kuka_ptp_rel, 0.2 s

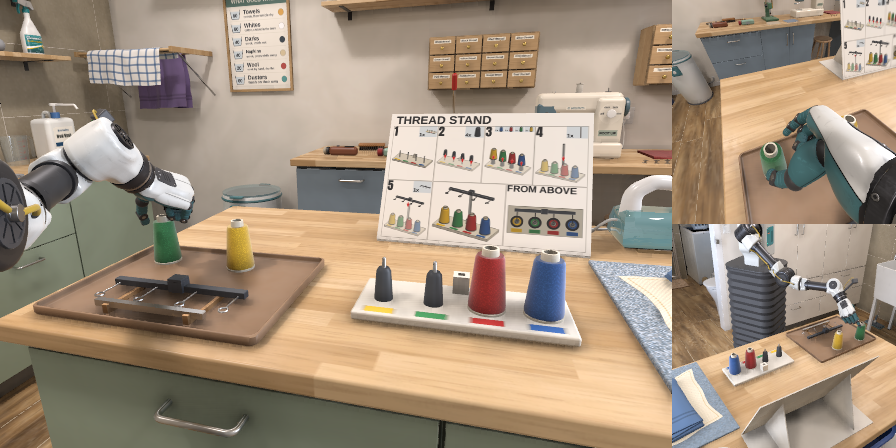R joints 44 -1 50 -31 -51 92, 724 -278 100, 56 22 -80, 36 -93 0, 38, tips 15 10 124, 15 83 126, 7 43 74, -10 41 66, -22 39 60. Torso joints 435. Base. Camera -147 -407 317, 94 -22 -28, -23 -97 -2

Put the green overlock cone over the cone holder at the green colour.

PTP_REL {A1 2.20, A2 -0.18, A3 -6.95, A4 -2.55, A5 3.91, A6 3.67}
GRIP(38.4)
